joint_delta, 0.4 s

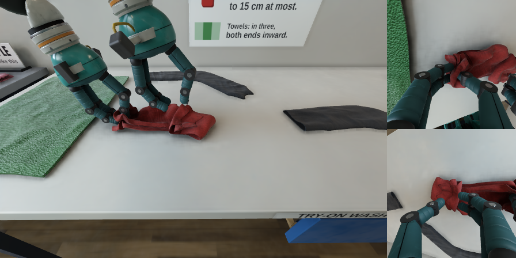R joints 97 8 -83 57 88 -97 -15, 469 40 894, -4 -30 -95, 12 95 -30, 24, tips 0 -21 145, 12 20 146, -12 20 146. L joints 70 58 -71 92 -85 63 -47, 485 171 844, 0 -33 -94, 0 -94 33, 1, tips 0 15 145, 12 -4 147, -12 -4 146. Torso joints 483. Base. Head 0 40. Camera 193 0 1048, 77 0 -64, 0 -100 0

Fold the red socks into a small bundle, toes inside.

R493663546699524534535499t500500500i500500500m500501500 L499499500499501499499499t500475488i500519489m500518490 B500500500
